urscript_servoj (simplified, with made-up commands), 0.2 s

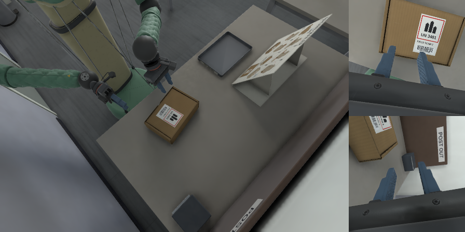R joints -30 35 -22 125 -63 -34 -5, 488 -260 173, 98 2 -21, 21 0 98, 40. L joints 15 4 -43 111 0 -106 45, 607 -89 214, 30 0 -95, 2 -100 0, 40. Torso joints 925. Base. Camera 941 -374 929, -29 25 -93, 80 59 -9
right: servoj([-0.5219, 0.6026, -0.3774, 2.1785, -1.1035, -0.5883, -0.0882])
right: rq_move(162)
left: servoj([0.2565, 0.0628, -0.7570, 1.9356, 0.0055, -1.8530, 0.7767])
left: rq_move(162)
set_torso([0.925])
set_base([0.000, 0.000, 0.0000])

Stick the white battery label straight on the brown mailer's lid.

halt
